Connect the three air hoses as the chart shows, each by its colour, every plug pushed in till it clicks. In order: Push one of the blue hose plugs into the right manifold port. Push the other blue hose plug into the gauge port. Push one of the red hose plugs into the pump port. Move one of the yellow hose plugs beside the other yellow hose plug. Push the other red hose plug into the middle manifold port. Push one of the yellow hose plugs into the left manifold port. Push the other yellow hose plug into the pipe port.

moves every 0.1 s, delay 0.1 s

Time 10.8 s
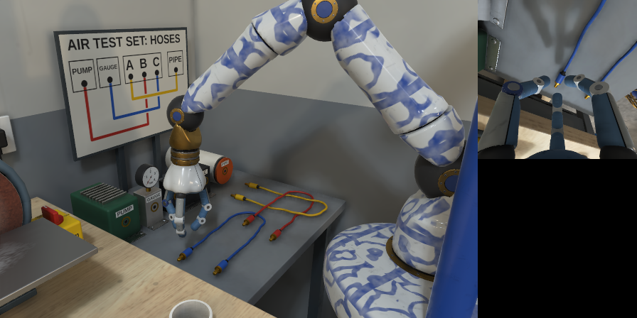C521 R471611435497600495582500443028t500478647i519511647m481511647e536499418

R513518503500495501500e503503515
R513522502500494501500e502505515
R509522501e499508515
R504520501500498500500e496509514
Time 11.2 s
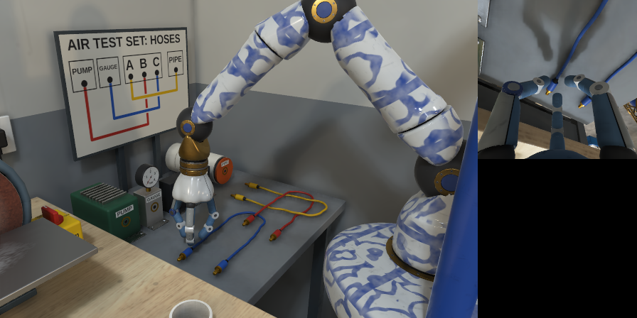C521 R477619435497600495586500449028t500478647i519511647m481511647e537502425

R502515500e496508510
R501510500e497506507
R500506499e499504504
hold
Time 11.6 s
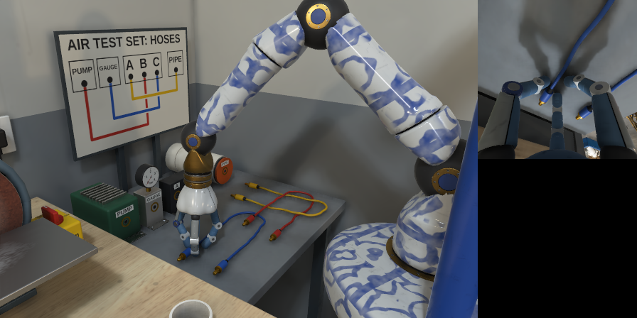C521 R478624436497600495587500450027t500478647i518510645m481511647e536504428

Ri501501502
hold
Rt500502500i500501502m503498500
R500504499t500505500i498499501m505497500
R500503499e500502505
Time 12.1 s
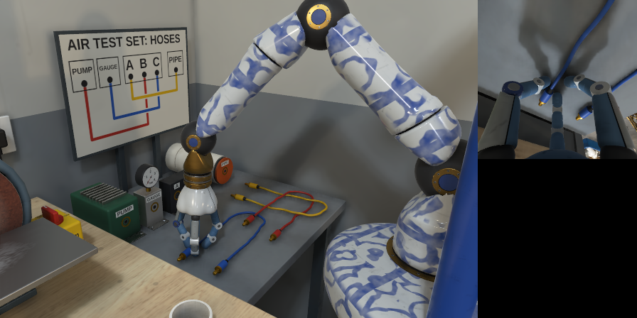C521 R477624436497600495587501450026t500479646i518510645m482510647e536504428

Rt500505500i498499501m505497500e501503507
Rt500505500i498499501m505497500
Ri498499501m505497500
Rt500505500i497499501m505497499
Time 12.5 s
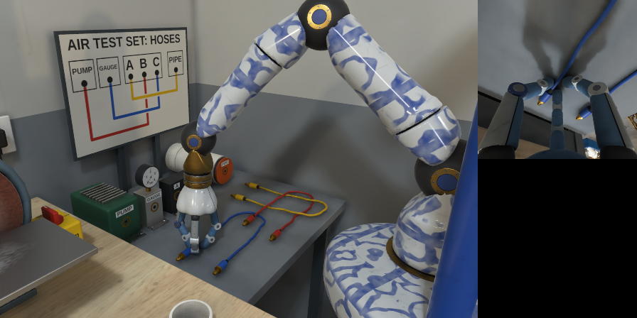C521 R477624436496600495587501450015t500485647i515509646m488507647e536504429

Rt500505500i497499501m505497500
Rt500506500i497498501m505497500
Rt500506499i496498500m506496499
Ri495497500m507495499
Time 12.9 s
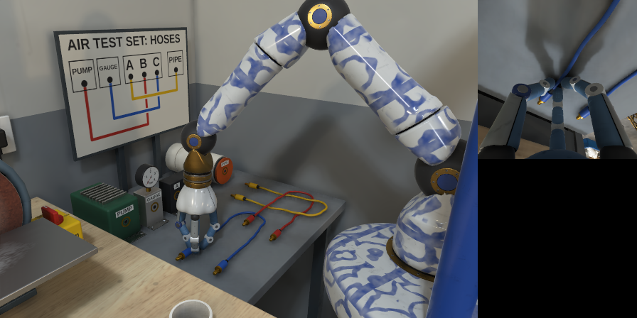C521 R477624436496600495587501450010t500487648i513508647m491506649e537504429

Rt500503498m508495498
Ri494497499m508495498
R500506500t500513494i488494493m514491491
Rt500527484i473485479m529483475
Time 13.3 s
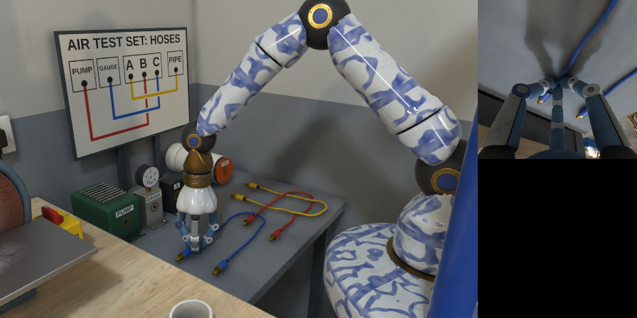C521 R477624435496600495587501450006t500486648i509506647m494505649e537504429

R501500502t500537474i464479464m539476457
R502491501t500537472i465477461m539475454
R506481502501503500500i465478462m537475456
R514476504502507501500t500531478i469481471m532477465
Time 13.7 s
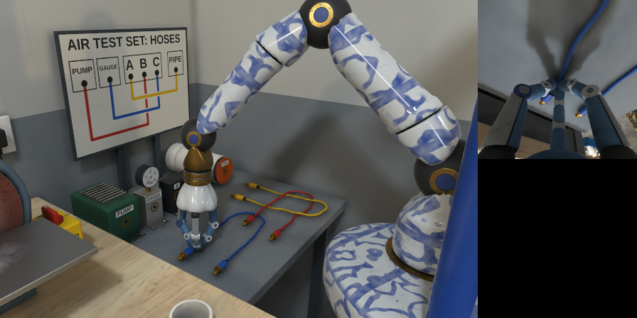C521 R478621436496600495587500450001t500490647i507506645m498505646e537503429

R525477509503513503500t500526484i475484479m527480474
R536482513504519504500t500520489i481487486m521484482
R545487517504523505500t500519490i483488488m520485484
R551490519505526506500t500523487i479486483m524482479
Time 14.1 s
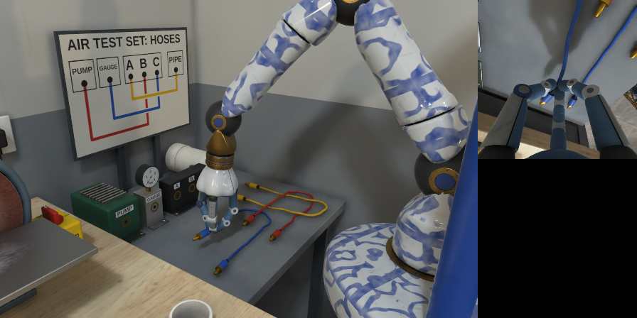C521 R490613440491600501573508432002t500489647i507506645m498506647e548493424

R552492522504529507500t500526484i475484479m527480474
R548494526502530507500t500529480i471481474m530478469
R536496532500531506500t500532477i468480469m533476463
R520498537498532504500t500530478i470480471m532477465
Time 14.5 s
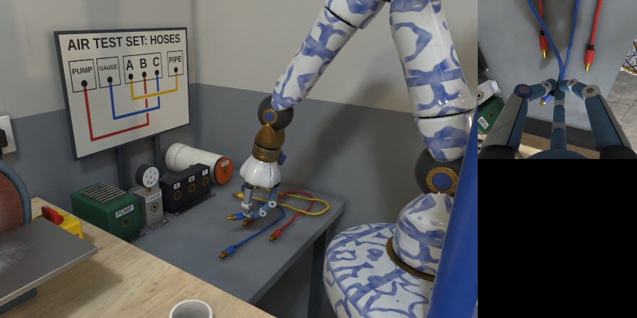C521 R510609450482598511537517409001t500490647i507506645m498506647e563484418

R503500542495532502500t500525484i475483479m527480474
R488502547493532501500t500519489i481487486m521484482
R477504548492530499500i483488487m519484483
R472504546493527498500e468523525
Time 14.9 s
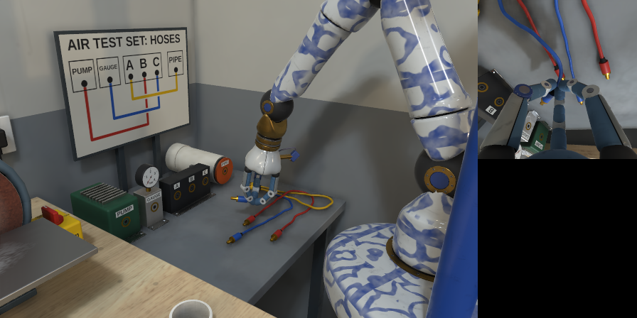C521 R510610469485598511490510401002t500490647i507506645m498506647e562486424

R473504541494524498500e469524521
R476505536495521498500t500521488i480486485m521483481
R480506529497516499500t500524485i476484481m525481476
R484507522498511500500t500527482i473482476m529479471
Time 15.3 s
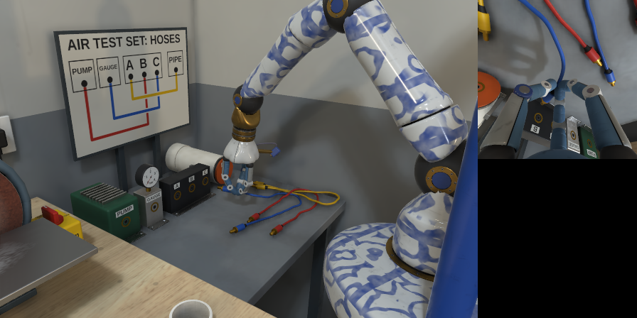C521 R500612485492599506457502410002t500490647i507507645m498506647e550497434

R488507514499506500500t500521487i479486484m523482480
R491507509t500519489i482487487m519484483
R495505504
R498502501
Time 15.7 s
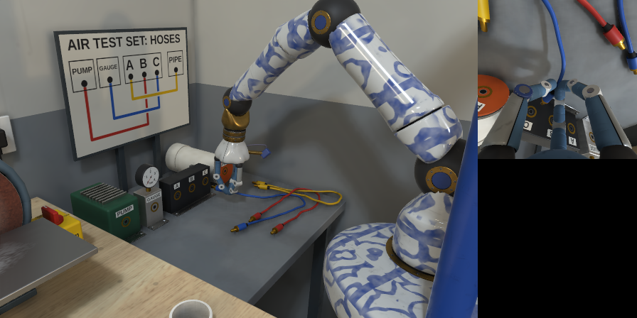C521 R495615491493600505450501413002t500490647i507507645m498506647e544504439

hold
hold
hold
hold
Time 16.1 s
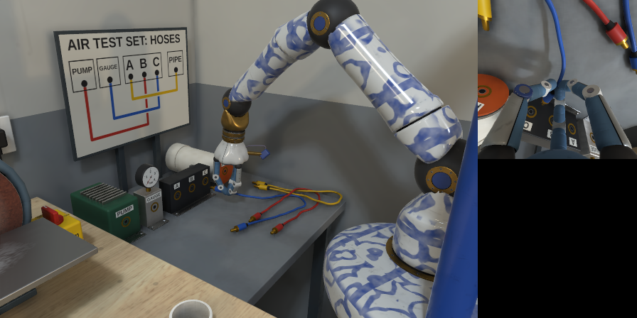C521 R495615491492600506451501413002t500490647i507507645m498506647e544504439

hold
hold
hold
hold
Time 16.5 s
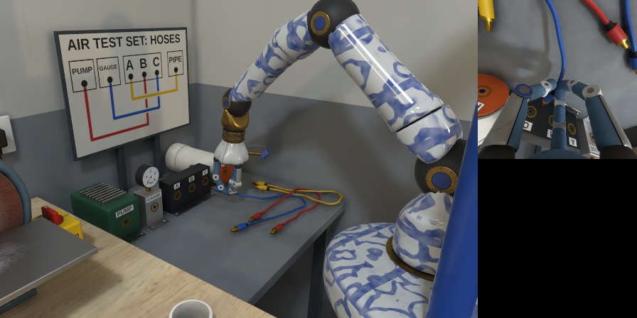C521 R495615491492600506451501413002t500490647i508507645m498506647e544504439

hold
hold
Ri482487487
hold
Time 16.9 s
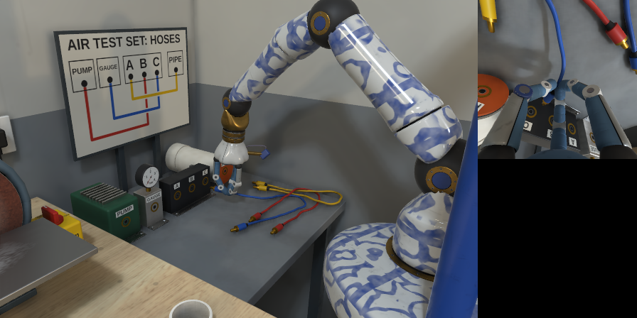C521 R495615491492600506451501413002t500490647i508507645m498507647e544504439

hold
R501498501500505501500
R502496502500509502500
R503496502500509502500
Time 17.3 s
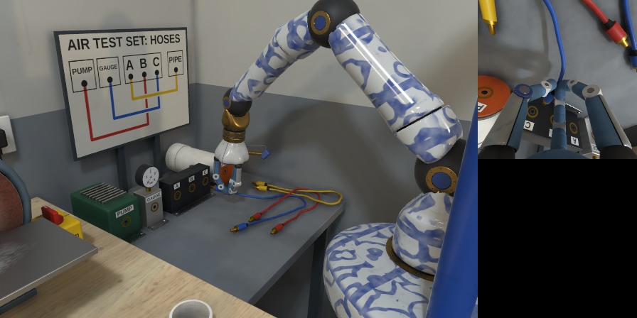C521 R495615491492599506447501415002t500490647i508507646m498507647e544504439

R502497502500507501500
R501498501t500518490
hold
hold
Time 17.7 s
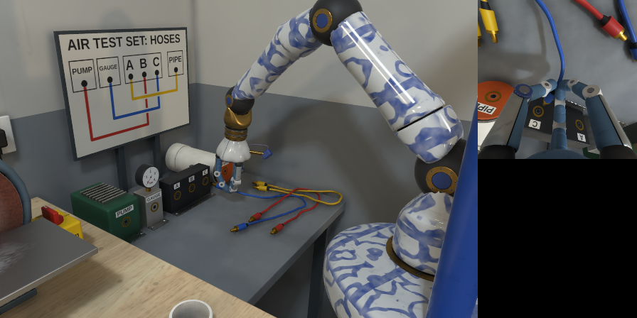C521 R496614492491599507440500420002t500490647i508507646m498507647e545503438

hold
hold
hold
hold
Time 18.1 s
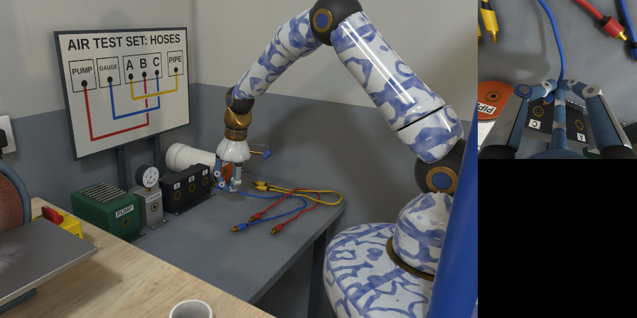C521 R496614492491599507440500420002t500490647i508507646m498507647e545503438

hold
hold
hold
hold
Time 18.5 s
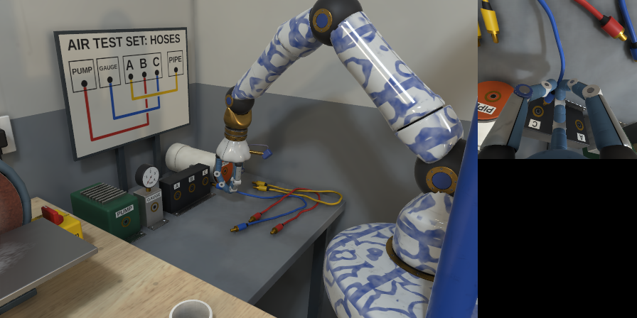C521 R496614492491599507440500420002t500490647i508507646m498507647e545503438

R497500502500502501500
R494500504500503501500
R492501506500503501500
R492501506500502501500
